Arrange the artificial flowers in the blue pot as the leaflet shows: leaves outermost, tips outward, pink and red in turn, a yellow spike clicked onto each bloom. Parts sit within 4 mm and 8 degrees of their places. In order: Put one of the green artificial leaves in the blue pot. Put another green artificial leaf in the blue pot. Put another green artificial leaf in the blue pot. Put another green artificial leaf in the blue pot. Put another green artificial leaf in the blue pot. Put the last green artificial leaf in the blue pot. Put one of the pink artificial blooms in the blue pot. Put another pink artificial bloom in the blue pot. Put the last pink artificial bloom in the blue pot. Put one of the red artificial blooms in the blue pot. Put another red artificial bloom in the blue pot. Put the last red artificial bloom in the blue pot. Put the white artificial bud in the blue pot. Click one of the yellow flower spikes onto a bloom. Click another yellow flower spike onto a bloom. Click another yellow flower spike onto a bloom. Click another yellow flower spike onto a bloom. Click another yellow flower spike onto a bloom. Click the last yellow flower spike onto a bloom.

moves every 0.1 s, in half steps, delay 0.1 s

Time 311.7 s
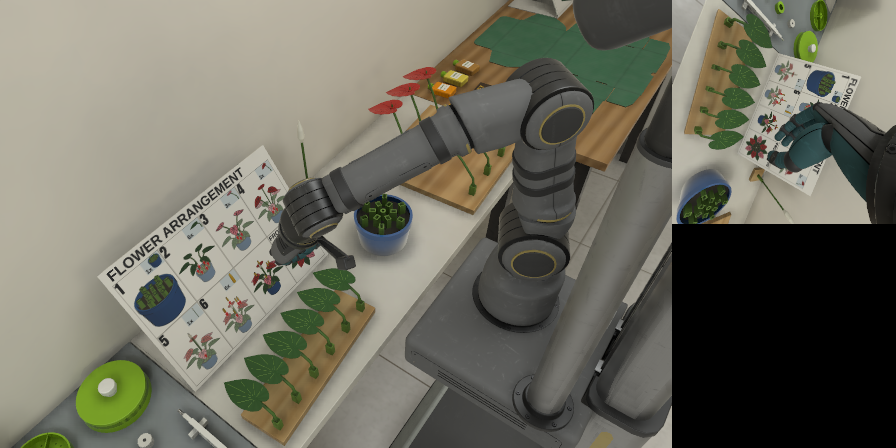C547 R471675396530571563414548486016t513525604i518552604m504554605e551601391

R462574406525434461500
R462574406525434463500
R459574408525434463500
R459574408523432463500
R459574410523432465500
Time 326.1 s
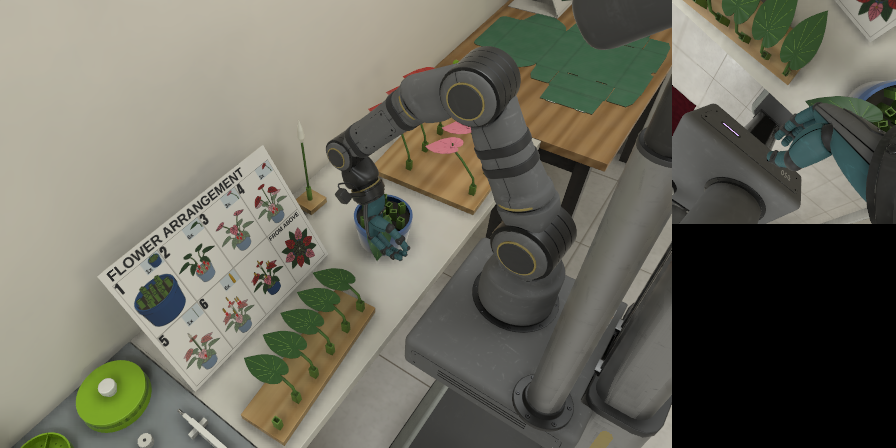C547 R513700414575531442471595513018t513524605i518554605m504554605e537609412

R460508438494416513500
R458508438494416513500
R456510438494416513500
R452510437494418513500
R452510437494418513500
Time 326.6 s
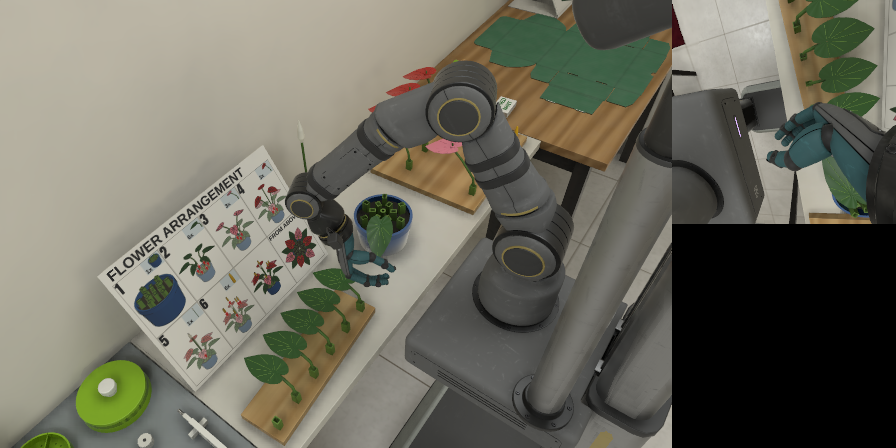C547 R504702402593538496462592487018t513524605i518554605m504554605e530611406

R447510439494416513500
R447512439494416513500
R444512436496416514500
R444512434496416514500
R440512434498416514500
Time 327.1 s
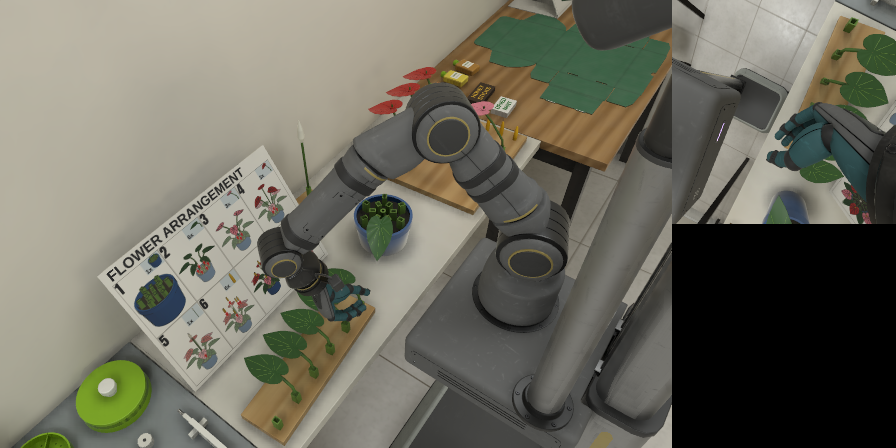C547 R493705391577546544468588464018t513524605i518554605m504554605e524613401

R440512434500416512500
R436512431502416512500
R436514431504416513500
R435514429507416511500
R433514429509416511500
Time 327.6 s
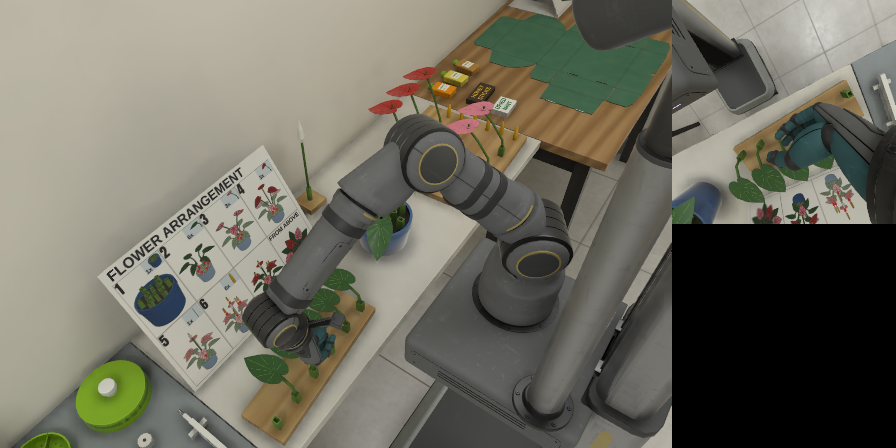C547 R476708376527550582491587451018t513524605i518554605m504554605e516620389

R431516429513416510500
R431516429515416510500
R432518431519418509500
R434520435519422509500
R440522448519432509500
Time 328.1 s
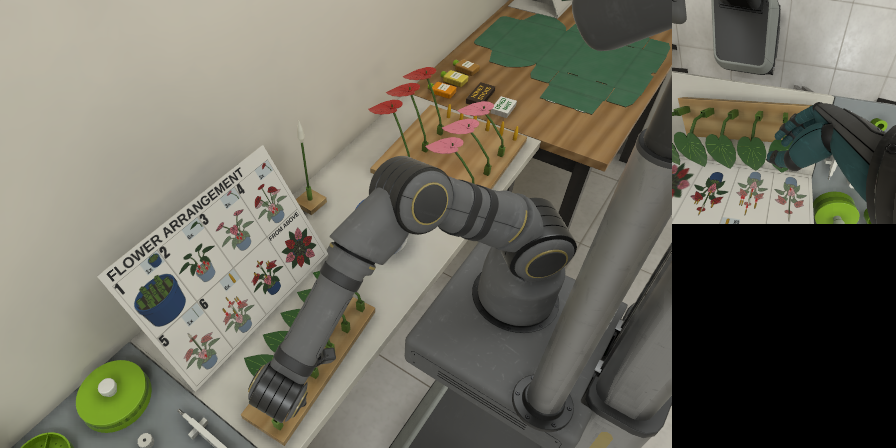C547 R459712361470540587513592463018t513524605i518554605m504554605e512627377

R451522461517446506500
R469514478512466504500
hold
hold
R499500504
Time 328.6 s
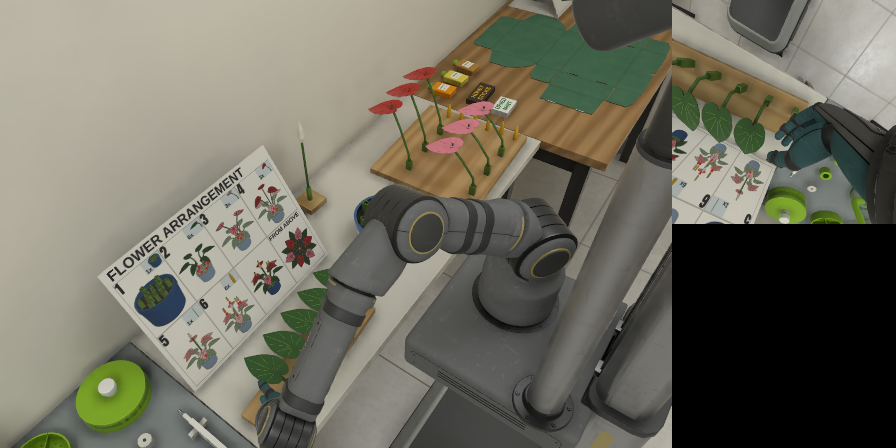C547 R452715355449532580519595474018t513524605i518554605m504554605e510631373

hold
hold
hold
R501498504
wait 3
R493516509502492500500e491510505
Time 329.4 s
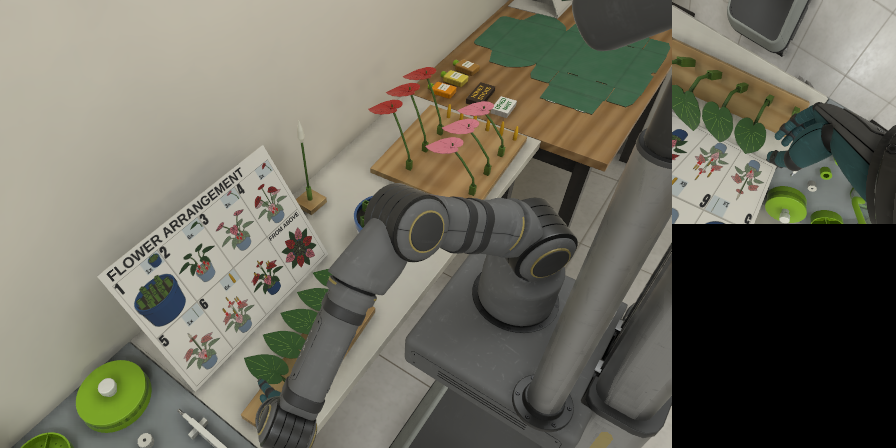C547 R452715355449532580519595474018t513524605i518554605m504554605e510631373

R485532520506488501500
R485542536506488501500
R491540551
R501528557
R505518553
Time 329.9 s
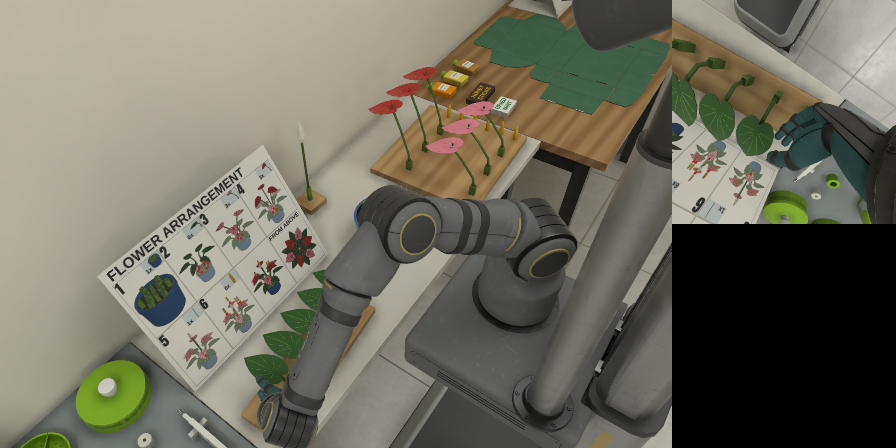C547 R449722362444529577520596478018t513524605i518554605m504554605e508633375

R505508537
hold
hold
hold
Rt501508500i500494500m500494500
Rt501511499i500489499m500489499
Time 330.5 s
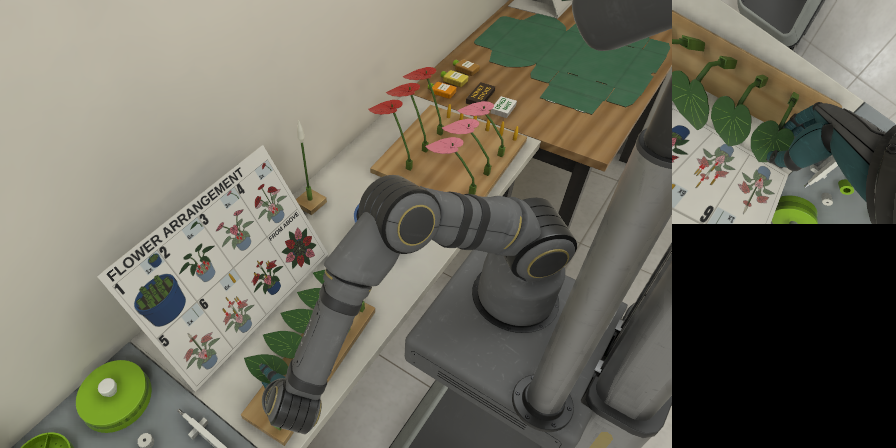C547 R450723367444529577520596478016t513525605i518553605m504553605e509632377

hold
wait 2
Rt500504499i499497499m500499499
Rt500506499i499496499
Rt500507498m500498498
Rt500508497i499495498
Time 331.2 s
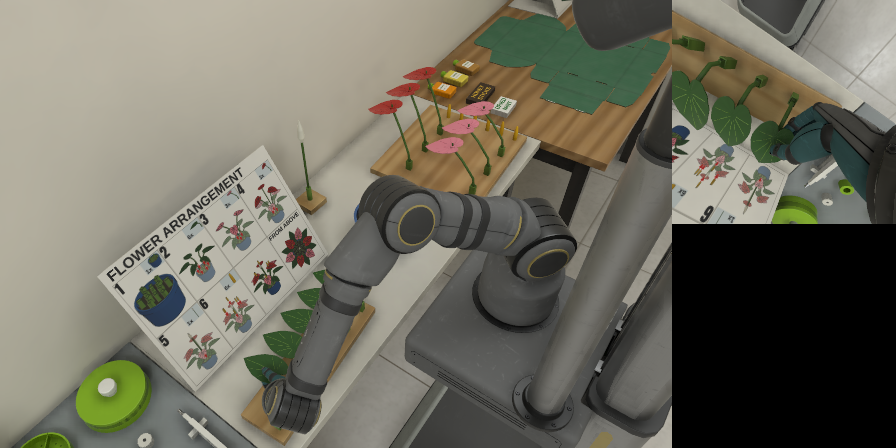C547 R450723367444529577520596478000t513533604i518544605m504544604e509632377

Rt500509497i499494498
Ri499494497m500497499
hold
hold
R500478502
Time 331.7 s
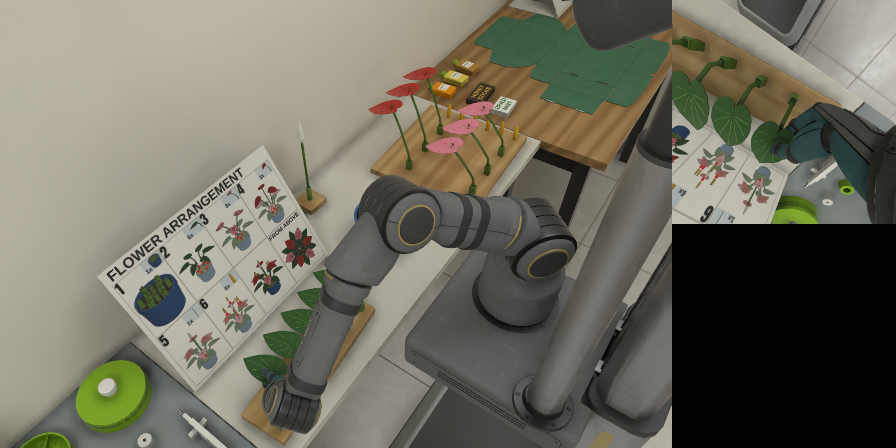C547 R450723367444529577520596478000t513534604i516544604m503544604e509632377

R500458502
R500438502
R501430504
R507424511500508500500
R514420520500520500500
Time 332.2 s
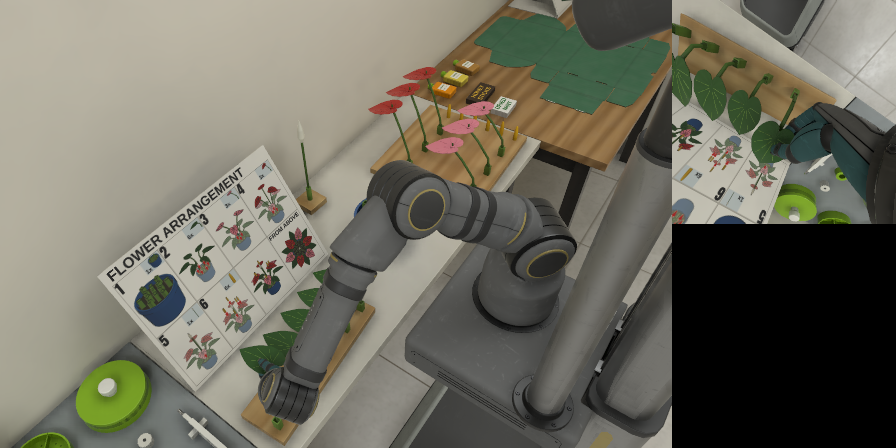C547 R450713367444529577520596478000t513534604i516544604m503544604e512627379

R529416540502542500500
R543416560504560499500
R557416574504574499500
R564416581504582501500
R570420584504586501500
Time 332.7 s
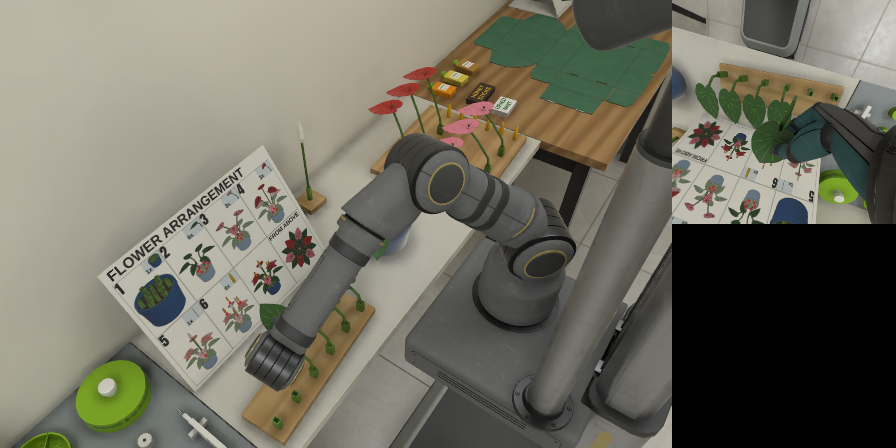C547 R461693380481528594509596473000t513534604i516544604m503544604e519618384

R574428586506588501500
R578438587506590501500
R580446587506590501500
R580454587504588501500
R580460587504588501500
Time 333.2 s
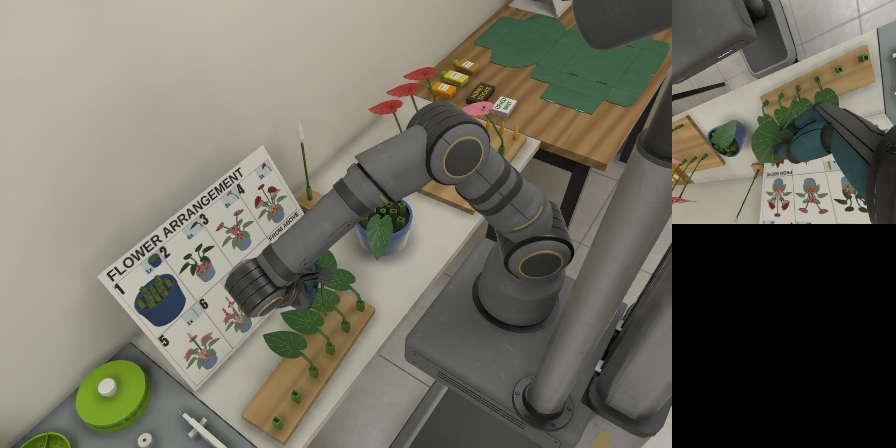C547 R479680397541525588492597476000t513534604i516544604m503544604e526612391

R582466587504588501500
R582472585504588502500
R582478583504588502500
R580482581502588502500
R579486579502588502500
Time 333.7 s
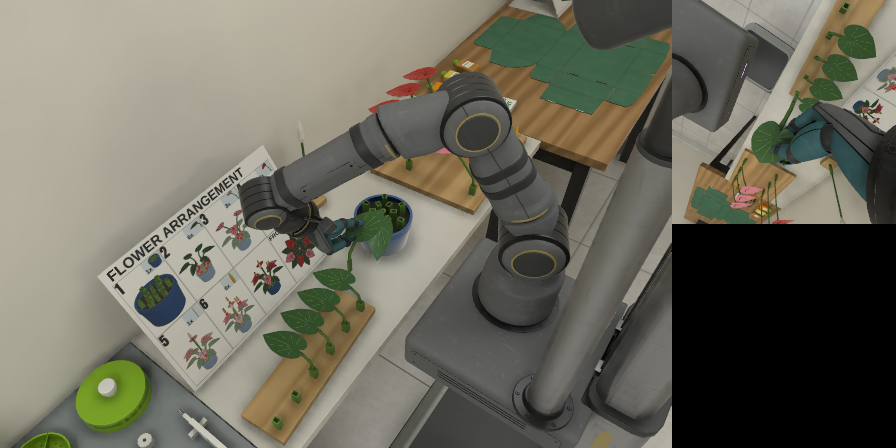C547 R498674414586525545478597489000t513534604i516544604m503544604e534607398

R577490578502586502500
R577496578502586502500
R575502578500586502500
R571510578500586502500
R568520579500586502500
